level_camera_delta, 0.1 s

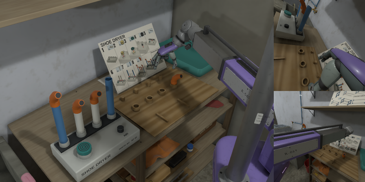R 139 711 1168, 0 100 -1, -100 0 2, 81, tips 15 0 122, 24 95 122, 6 95 123, -9 31 78, -18 32 70. Base. Camera 918, 0 60 80, 100 0 0

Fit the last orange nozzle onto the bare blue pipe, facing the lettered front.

R534525547500501499501t500500500i500500500m500500500r500500499l500500501
